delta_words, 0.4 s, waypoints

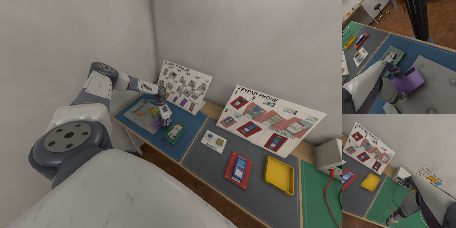R 553 273 -64, 0 100 0, 62 0 78, 96, tips 15 -12 123, 21 106 124, 4 106 125, -13 107 122, -28 104 102. L -62 660 490, -15 98 12, -52 -19 83, 49, tips 15 -15 124, 24 -79 126, 6 -79 125, -10 -40 62, -21 -39 56. Head 39 50. Camera 1539, 0 77 64, 100 0 0

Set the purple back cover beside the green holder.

R away 1 cw 1 L up 10 away 1 ccw 1 close 20t500493500i499505499m500503500r500499498l500499499
